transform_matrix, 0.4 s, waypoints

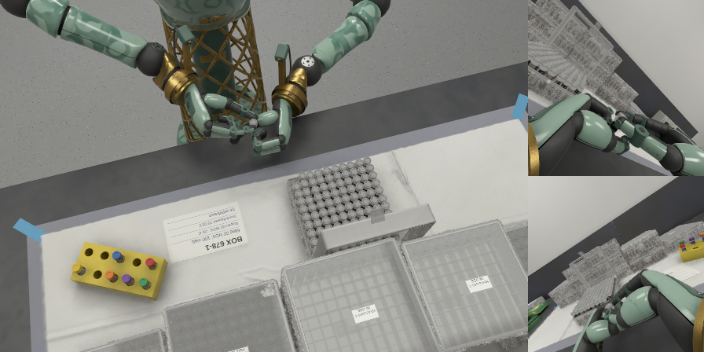R 494 -1 81, 34 92 -22, 94 -34 0, 1, tips 14 29 104, 13 49 105, 5 37 53. L 516 -27 55, 17 -98 0, -98 -17 0, 0, tips 12 -26 103, 17 -35 54, 5 -33 54. Camera 891 -72 705, -43 10 -90, 26 97 -2
right matrix: 0.073 0.939 0.336 0.494 0.206 -0.344 0.916 -0.001 0.976 0.002 -0.219 0.081; gripper: 0.001; thumb: 0.014 0.029 0.104; index: 0.013 0.049 0.105; middle: 0.005 0.037 0.053
left matrix: -0.003 -0.985 0.173 0.516 -0.004 -0.173 -0.985 -0.027 1.000 -0.003 -0.003 0.055; gripper: 0.000; thumb: 0.012 -0.026 0.103; index: 0.017 -0.035 0.054; middle: 0.005 -0.033 0.054

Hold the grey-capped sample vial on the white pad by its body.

right matrix: 0.070 0.938 0.338 0.493 0.203 -0.345 0.916 -0.003 0.977 0.004 -0.215 0.081; gripper: 0.000; thumb: 0.014 0.041 0.100; index: 0.015 0.036 0.101; middle: 0.005 0.037 0.054
left matrix: -0.001 -0.985 0.173 0.516 -0.005 -0.173 -0.985 -0.027 1.000 -0.002 -0.004 0.055; gripper: 0.006; thumb: 0.010 -0.016 0.104; middle: 0.005 -0.034 0.054
